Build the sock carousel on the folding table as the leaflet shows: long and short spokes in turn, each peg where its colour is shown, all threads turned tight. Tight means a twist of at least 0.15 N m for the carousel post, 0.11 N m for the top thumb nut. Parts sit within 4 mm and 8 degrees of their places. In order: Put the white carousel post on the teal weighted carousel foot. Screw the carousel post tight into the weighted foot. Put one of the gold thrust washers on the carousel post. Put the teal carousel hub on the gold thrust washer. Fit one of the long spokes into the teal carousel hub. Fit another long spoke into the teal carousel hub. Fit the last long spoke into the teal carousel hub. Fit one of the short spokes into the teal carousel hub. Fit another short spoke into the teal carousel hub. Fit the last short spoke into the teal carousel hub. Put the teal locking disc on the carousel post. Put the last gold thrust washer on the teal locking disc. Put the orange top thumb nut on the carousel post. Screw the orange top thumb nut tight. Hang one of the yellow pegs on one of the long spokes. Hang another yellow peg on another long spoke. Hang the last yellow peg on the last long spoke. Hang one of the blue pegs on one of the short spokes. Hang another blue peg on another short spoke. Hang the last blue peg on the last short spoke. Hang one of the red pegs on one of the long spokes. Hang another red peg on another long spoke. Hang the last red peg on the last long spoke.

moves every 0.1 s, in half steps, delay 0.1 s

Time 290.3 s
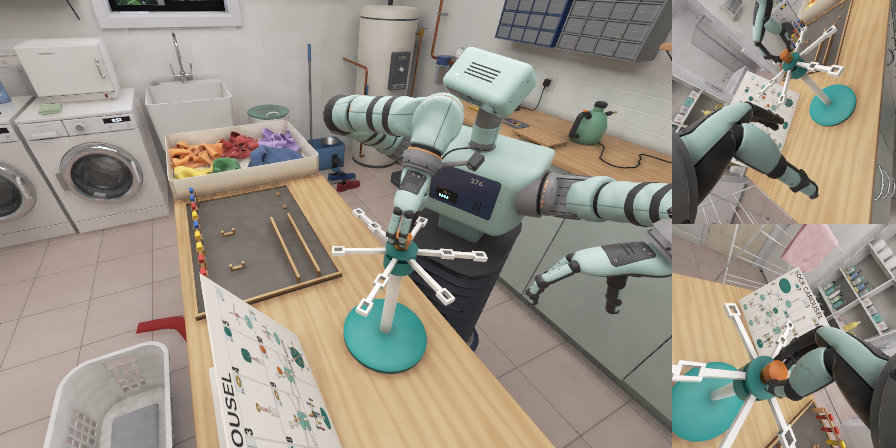C537 R534588359500600501428501430023t511520605i519556606m504556605e512558438 L585585322500600499597500478081t513510603i518411604m503410605e664567351

R500498500499610502500
R499498502499612502500
R499496502500602504500t505514497
R500494500498562504500
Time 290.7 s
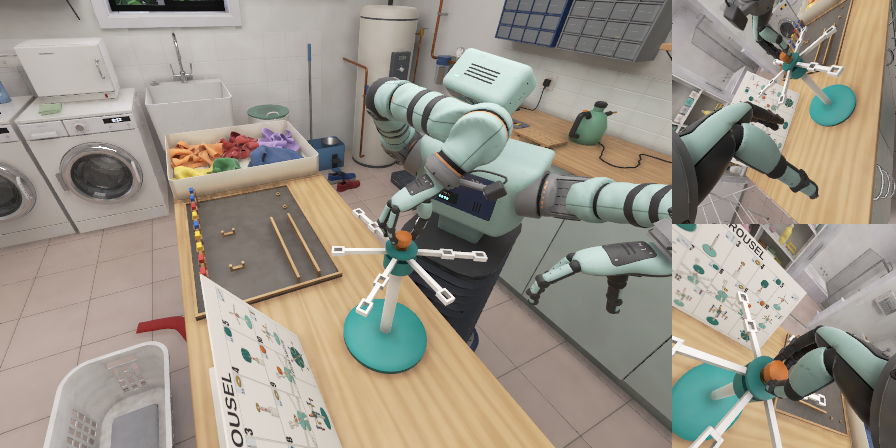C537 R533588359501600501400501496023t511520605i519555606m504556605e531550432 L585585322500600499597500478081t513510603i518411604m503410605e664567351

R502496501498522504500
hold
Rt507514497
R501498503500500500500
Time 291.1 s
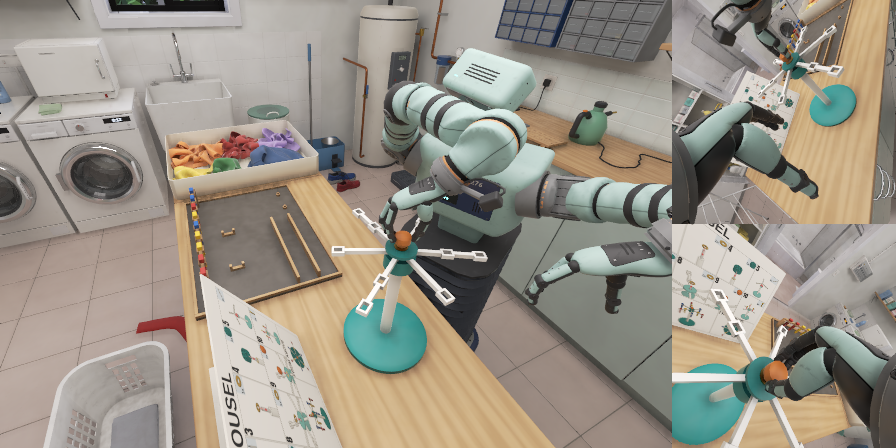C537 R533588359499600501401499514023t511520605i518556606m504556605e541551428 L584585322500600499597500478081t513510603i518411604m503410605e664567351

hold
hold
hold
R500496500500498500500t504512497i499490497m500497499
R500496500500494500500t502505499i499496499m500499500
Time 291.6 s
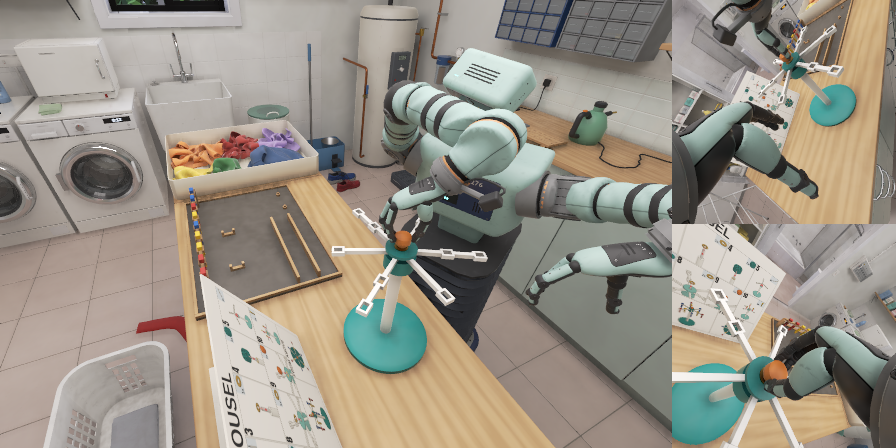C537 R533588359500600501401499514023t513520605i518556606m504556605e540551428 L585585322500600499597500478081t513510603i518411604m503410605e664567351

R502496501500488500500t500499500i500501500m500501500
R500496500500476500500t500499500m500501500
R500498500501442498500t500498500i501501500m500502500
R503498504501408498500t500498500i500502500m500502500
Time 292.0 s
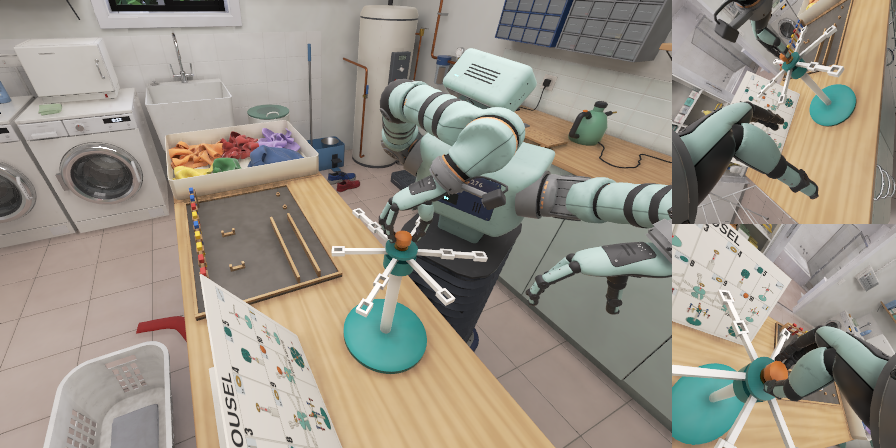C537 R533588358500600501400500497027t512518605i518557606m503558605e533550432 L585585321500600499597500478081t513510603i518411604m503410605e664567351

R501496507498394499500t500496500i500505500m500504500
R501496507499392497500i500507499m500506499e385560532
R501496507499392497500t500498500i500505499m500504500
R500496504499392497500
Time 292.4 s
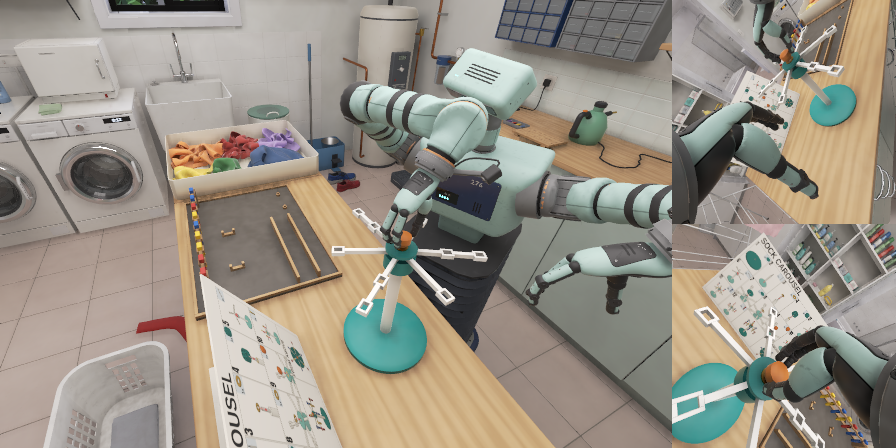C537 R534588359499600501432500427035t512515605i519562606m503563605e509560439 L584585322500600499597500478081t513510603i518411604m503410605e664567351

R501498503501392498500t500501500i499500500
R500500504501392498500
R500500504501392498500
R500498504501392498500
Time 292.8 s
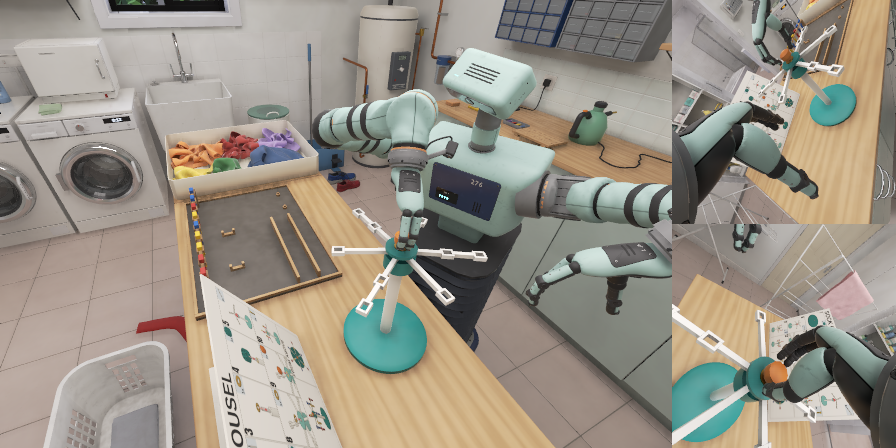C537 R534588359499600501498501400036t512515605i518564605m503564605e500573440 L585585321500600499597500478081t513510603i518411604m503410605e664567351

R498498504501392498500
R498500504501392498500
R500500504501392498500
R502498505501398498500
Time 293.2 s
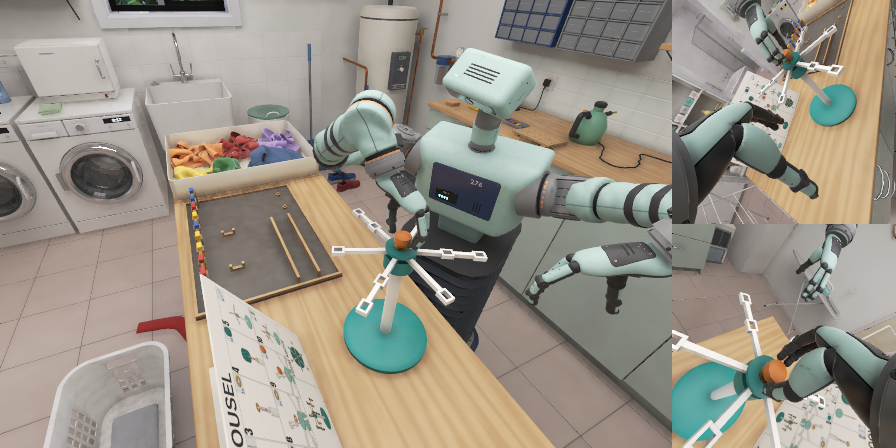C537 R533588359499600501572501430035t512516605i518563605m503564605e502582434 L585585321500600499597500478081t513510603i518411604m503410605e664567351

R503498504500438500500
R503498504499480502500
hold
hold
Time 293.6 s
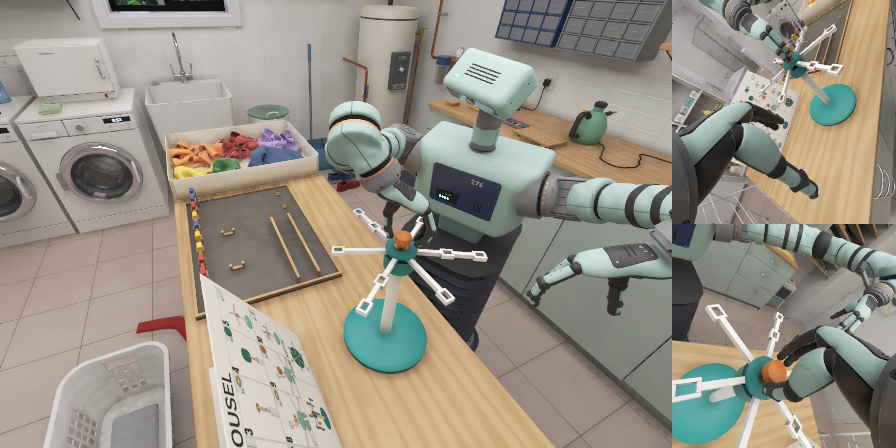C537 R534588359500600500596500472035t512516605i518563605m503564605e512579426 L585585321500600499597500478081t513510603i518411604m503410605e664567351

R499498506500500500500
hold
Rt500506500i500495500m500494500
hold
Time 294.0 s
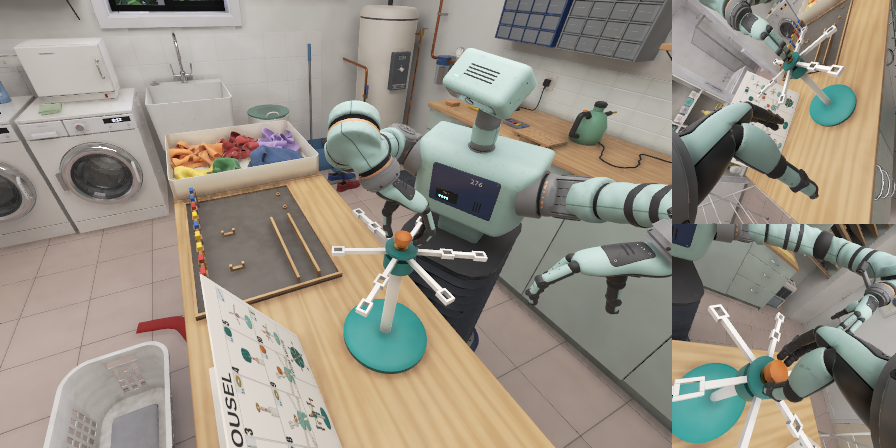C537 R534588359500600500596500472035t512516605i518563605m503564605e512579426 L584585321500600499597500478081t513510603i518411604m503410605e664567351

Rt500506500i500494500m500494500
Rt500500499i500494500m500494500
R500498504500502500500t500499500i500499500m500494500
Rt501506499i500497499m500499499
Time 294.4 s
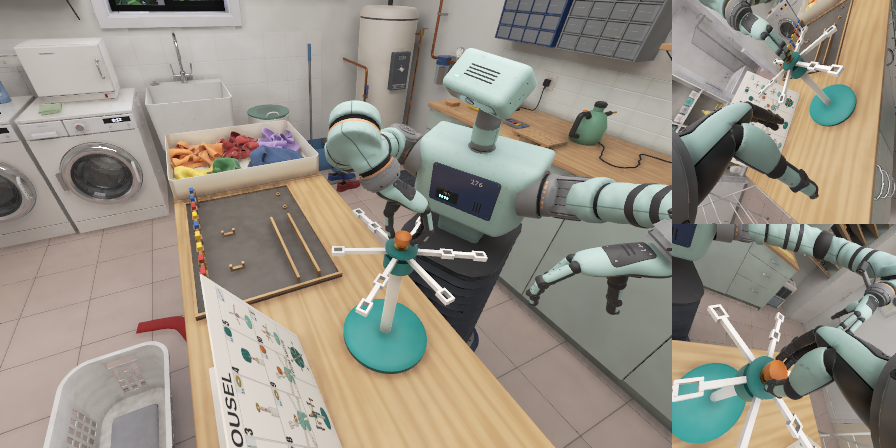C537 R534588359500600500596500472026t512519605i518558606m503557606e512579426 L585585321500600499597500478081t513510603i518411604m503410605e664567351

R498498504500506500500t501512497i500495498m500499498
R497498505500512500500
R500496504499538502500t501510498m500498499
R503496504499576502500i500494499
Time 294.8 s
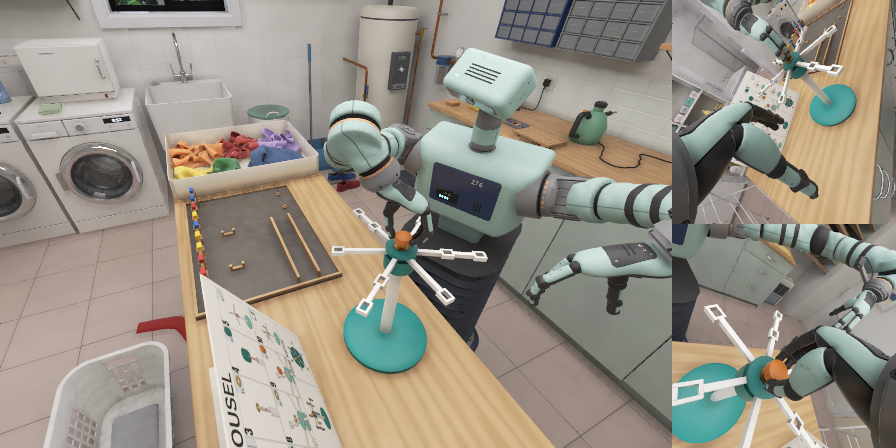C537 R534588359500600501595500467024t512521604i518558605m503557605e511580427 L585585321500600499597500478081t513510603i518411604m503410605e664567351

R502496505500600500500m500497499e444516544
R503496504498608499500t502511497i499493498m500497499
R502496501498608499500t503512497i499492498m501496499
R502496501498608499500t503513497
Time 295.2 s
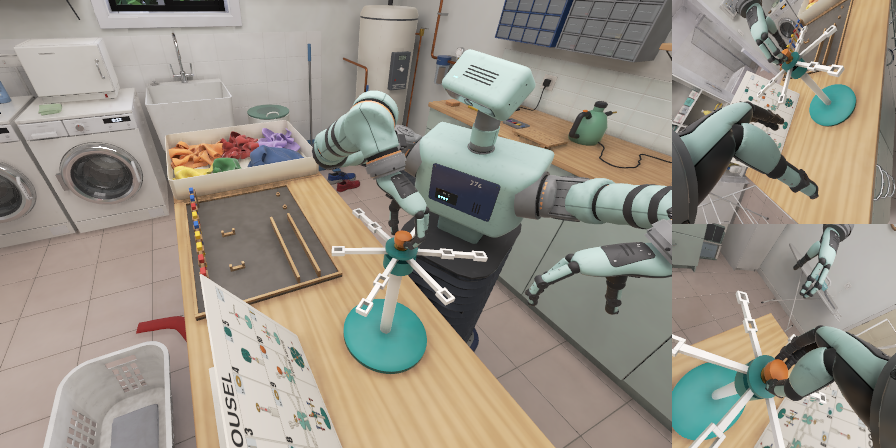C537 R534588359499600501552501415024t512521604i518558605m503557605e500581436 L584585321500600499597500478081t513510603i518411604m503410605e664568351

R503496504497608501500
R502496501497608501500
R500496500500610500500
R502496501500610500500
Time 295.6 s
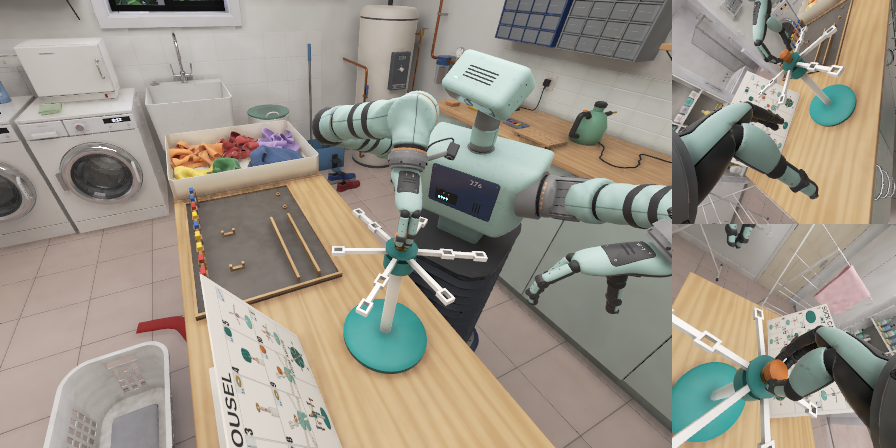C537 R534588359500600501463501407024t512521604i518557605m504557605e505563441 L585585322500600499597500478081t513510603i518411604m503410605e664568351

R502496501499608502500
R500496500501608503500
R500496500501610503500
R497498501501610503500
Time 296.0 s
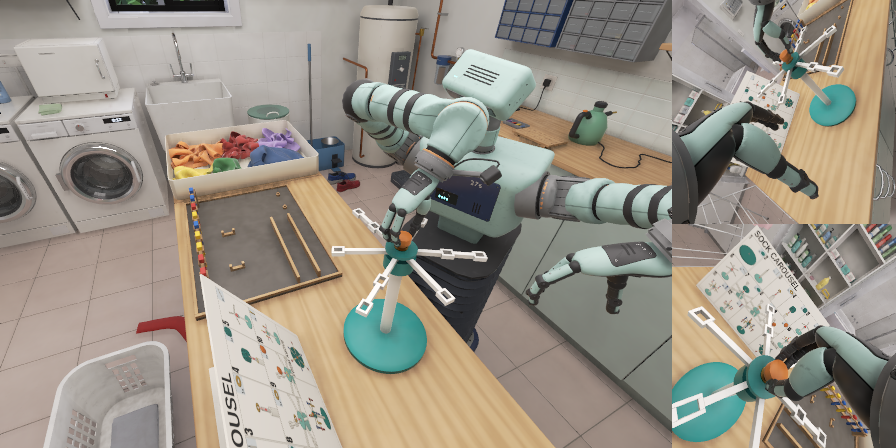C537 R534588359501600501410501456024t511521604i518557605m504557605e522551436 L585585322500600499597500478081t513510603i518411604m503410605e664568351

R499496502499584502500
R500494500499538502500
hold
Rt505513497
